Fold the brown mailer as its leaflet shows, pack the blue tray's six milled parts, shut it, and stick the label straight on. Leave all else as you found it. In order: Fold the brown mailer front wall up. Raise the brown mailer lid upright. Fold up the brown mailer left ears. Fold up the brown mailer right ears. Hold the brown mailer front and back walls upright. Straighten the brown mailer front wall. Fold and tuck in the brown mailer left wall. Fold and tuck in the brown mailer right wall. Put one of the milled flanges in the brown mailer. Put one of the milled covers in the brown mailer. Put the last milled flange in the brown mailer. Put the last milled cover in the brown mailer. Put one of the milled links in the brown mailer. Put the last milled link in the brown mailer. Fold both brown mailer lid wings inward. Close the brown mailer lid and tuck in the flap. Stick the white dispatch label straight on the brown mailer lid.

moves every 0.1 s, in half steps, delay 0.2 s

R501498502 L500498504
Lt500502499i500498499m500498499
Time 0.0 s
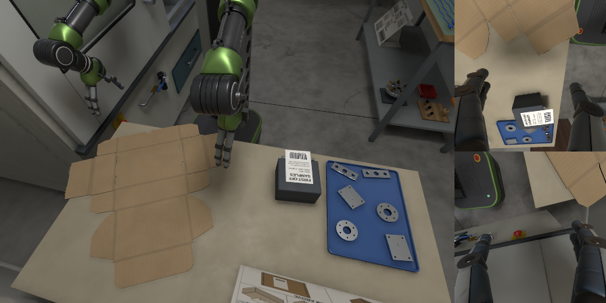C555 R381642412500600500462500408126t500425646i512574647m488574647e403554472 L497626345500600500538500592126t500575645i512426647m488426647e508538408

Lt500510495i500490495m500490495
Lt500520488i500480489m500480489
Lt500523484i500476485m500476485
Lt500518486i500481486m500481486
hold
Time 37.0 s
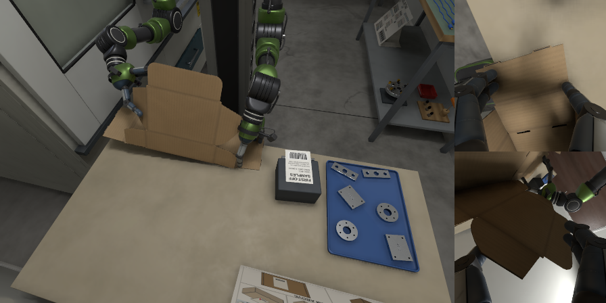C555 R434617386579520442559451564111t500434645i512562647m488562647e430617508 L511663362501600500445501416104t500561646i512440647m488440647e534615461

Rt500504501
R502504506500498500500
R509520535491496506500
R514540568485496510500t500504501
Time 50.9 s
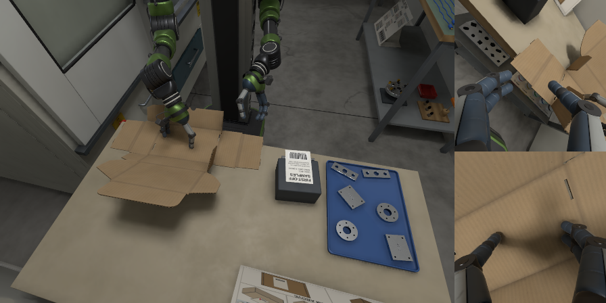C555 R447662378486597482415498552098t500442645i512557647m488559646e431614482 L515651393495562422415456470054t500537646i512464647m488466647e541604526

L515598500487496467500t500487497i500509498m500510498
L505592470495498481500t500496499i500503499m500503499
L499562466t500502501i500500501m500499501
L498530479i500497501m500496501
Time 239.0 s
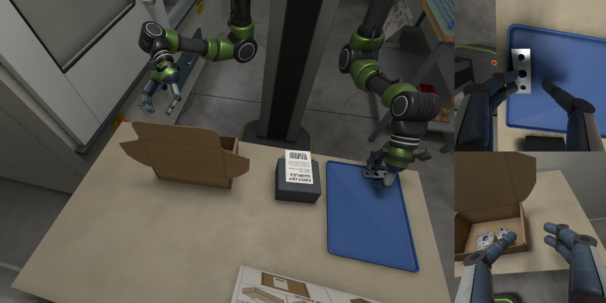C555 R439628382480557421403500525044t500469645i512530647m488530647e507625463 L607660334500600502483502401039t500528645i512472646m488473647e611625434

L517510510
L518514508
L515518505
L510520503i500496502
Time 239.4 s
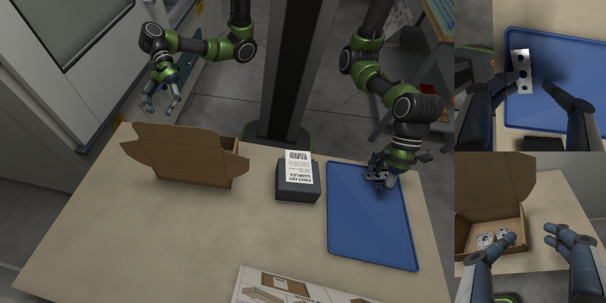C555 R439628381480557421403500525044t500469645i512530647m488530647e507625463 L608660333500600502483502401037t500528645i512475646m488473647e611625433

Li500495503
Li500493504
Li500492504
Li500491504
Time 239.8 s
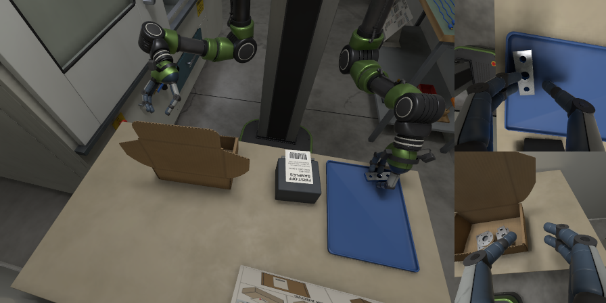C555 R438628382480557421403500525044t500469645i512530647m488530647e507625463 L609660334501600502483502401035t500528645i512478645m488473647e611625433

Li500490505
L503516503i500489505
L503508503i500488505
L503500503
L504500499i500487504
L503502497i500487504
L501504493
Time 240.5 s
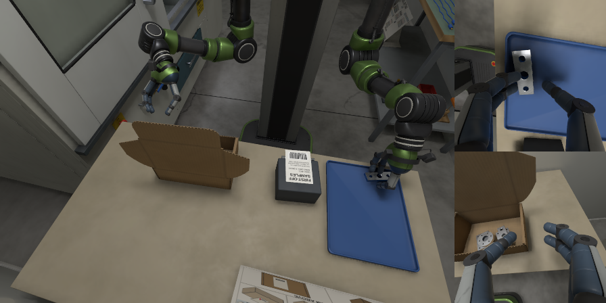C555 R439628381480557421403500525044t500469645i512530647m488530647e507625463 L609660333501600502483502401036t500528645i512476646m488473647e611625433

L500504494i500491502
L500500496i500492501
L504496500i500494500
L511492511i500497500
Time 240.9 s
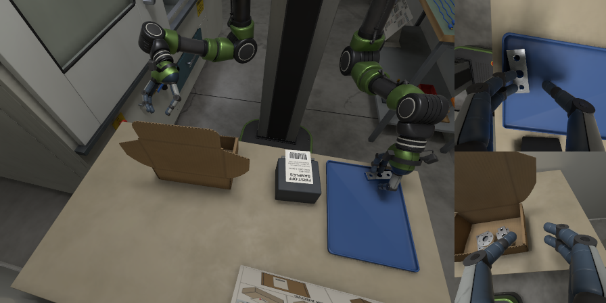C555 R439628381480557421403500525044t500469645i512530647m488530647e507625463 L609659332500600502483502401040t500528645i512469649m488473647e611625431

L516492517i500502499
L513494516i500507498
L508498510i500507498
hold
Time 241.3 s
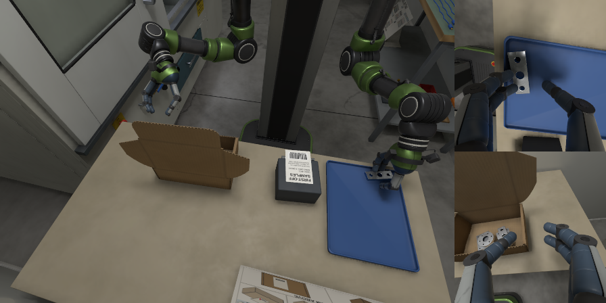C555 R439628381480557421403500525044t500469645i512530647m488530647e507625463 L611658333500600502483502401041t500528645i512466649m488473647e611625433

Li500503499
hold
hold
L486502508
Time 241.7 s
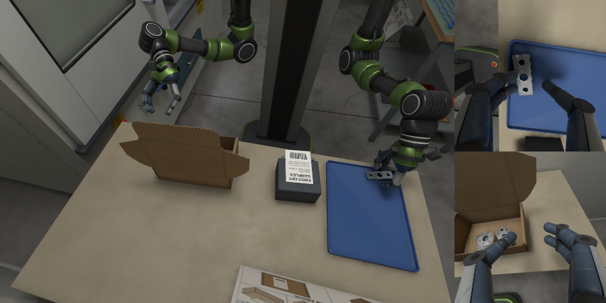C555 R439628381480557421403500525044t500469645i512530647m488530647e507625463 L612658334500600502483502401038t500528645i512472647m488473647e611625433

L474506510
L476510510
L487512505
L497512503
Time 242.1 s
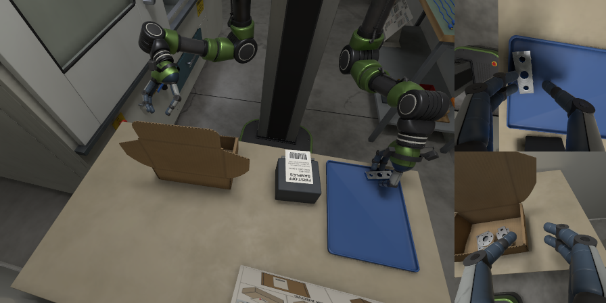C555 R439628381480557421403500525044t500469645i512530647m488530647e507625463 L609659335500600502483502401038t500528645i512473646m488473647e611625435

L500510500
L501508497
L501506493
L503504490
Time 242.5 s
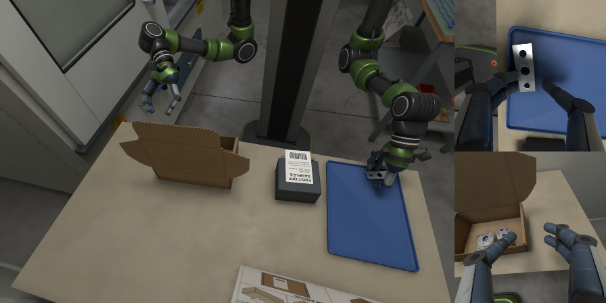C555 R439628381480557421403500525044t500469645i512530647m488530647e507625463 L608661335500600502483502401038t500528645i512473646m488473647e611625435

L502500488
L500498496
L501498502
L511500506
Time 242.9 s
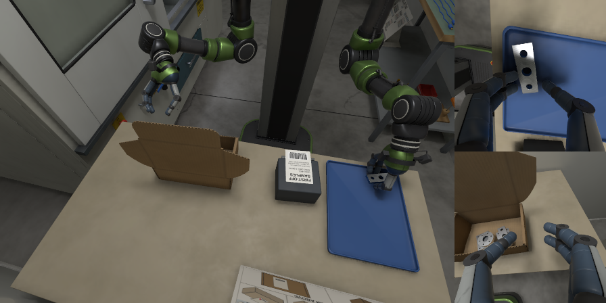C555 R439628381480557421403500525044t500469645i512530647m488530647e507625463 L608662333500600502483502401038t500528645i512473646m488473647e611625433

L519500505
L519502503
L510504503
hold
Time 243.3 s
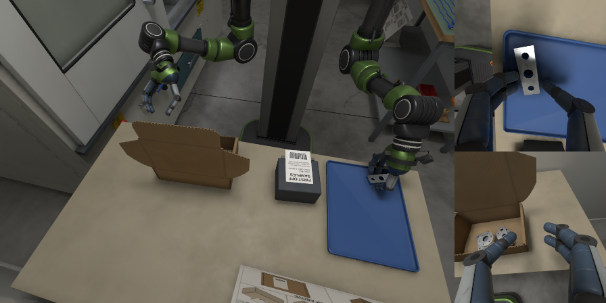C555 R439628381480557421403500525044t500469645i512530647m488530647e507625463 L610662333500600502483502401038t500528645i512473646m488473647e611625434

L503504501
hold
hold
L505500502t500501501
L508498503
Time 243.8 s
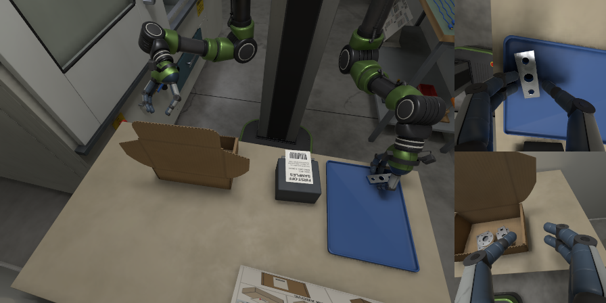C555 R439628381480557421403500525044t500469645i512530647m488530647e507625463 L610662333500600501483501401037t500527645i512473646m488473647e611625434

L512498504
L514498503
L511498496
L504498488
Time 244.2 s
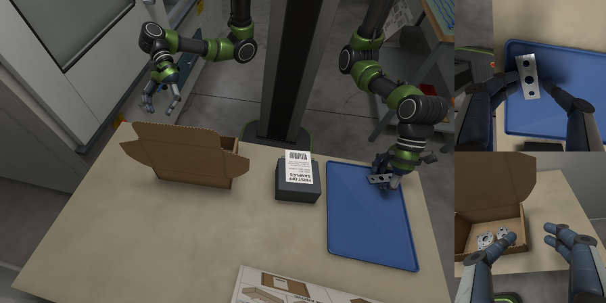C555 R439628381480557421403500525044t500469645i512530647m488530647e507625463 L612662333500600502483502401038t500528646i512473646m488473647e611625434

L499500481
L496500480
L499502486
L500504494
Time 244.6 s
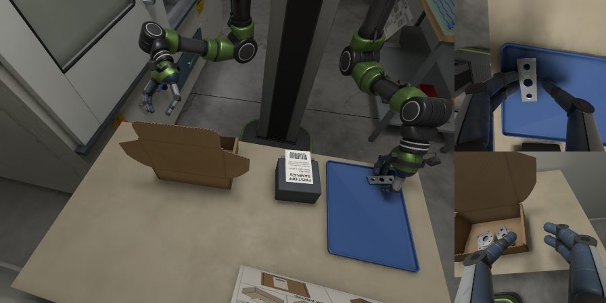C555 R439628381480557421403500525044t500469645i512530647m488530647e507625463 L612662331500600502483502401038t500528646i512473646m488473647e611625431

hold
L501504502t500501500
hold
hold
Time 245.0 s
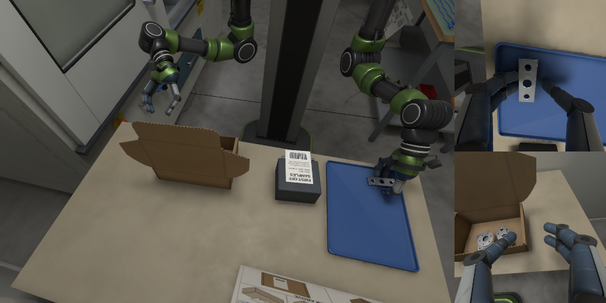C555 R439628381480557421403500525044t500469645i512530647m488530647e507625463 L612662329500600502483502401037t500527645i512473646m488473647e611625430

Lt500492500i500508500m500508500
Lt500489500i500512500m500512500
Lt500497500i500501500m500501500
Lt500496499i500502499m500503499
Lt500495498i500503498m500504498
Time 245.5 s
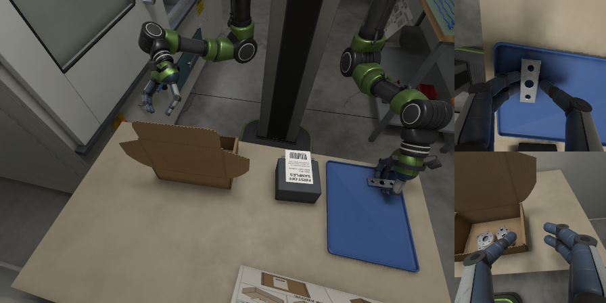C555 R439628381480557421403500525044t500469645i512530647m488530647e507625463 L612662329500600501483501401025t500521646i512479647m488479647e611625430

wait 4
L501498504
L501492504
L501486504
L501476502497500499500
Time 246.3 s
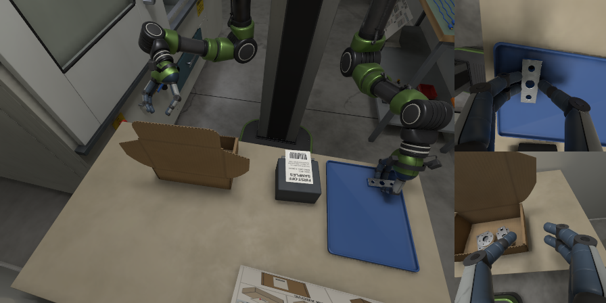C555 R439628381480557421403500525044t500469645i512530647m488530647e507625463 L612662329500600502483502401025t500521645i512479646m488479646e611625430

L501466502494500500500
L501466502492500501500
L501478504
hold
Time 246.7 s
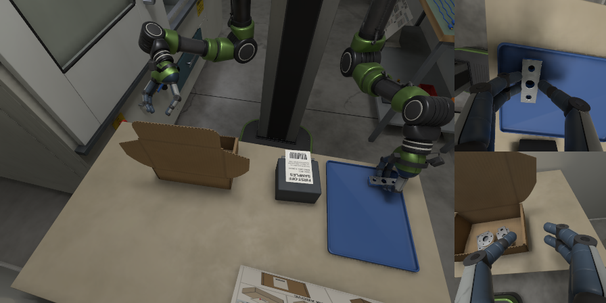C555 R439628381480557421403500525044t500469645i512530647m488530647e507625463 L612658329500600500483500401025t500521645i512479646m488479646e611625431

hold
L500498500
hold
hold
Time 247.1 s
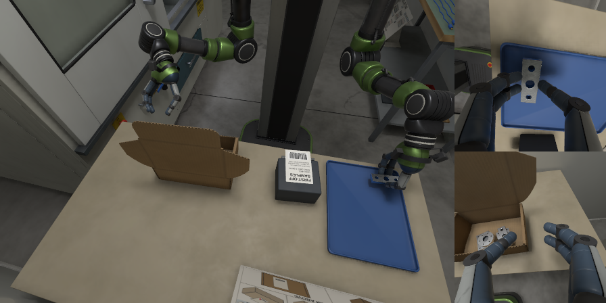C555 R439628381480557421403500525044t500469645i512530647m488530647e507625463 L612656330500600498483498401025t500521645i512479646m488479646e611625431

L486456503492512501500
L470416506483526500500
L443398508478540500500
L421410512480546497500
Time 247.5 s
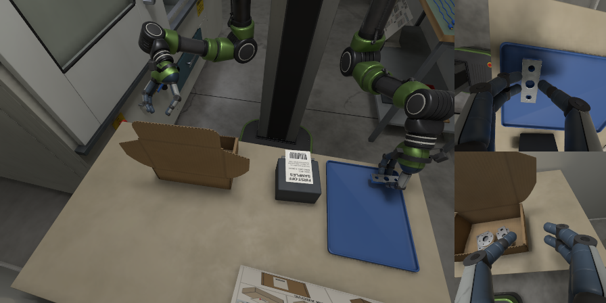C555 R439628381480557421403500525044t500469645i512530647m488530647e507625463 L612654330500600497481497402025t500521645i512479646m488479646e611625431

L399434510483550494500
L385456509486552493500
L377472510490552491500
L374482514492550490500
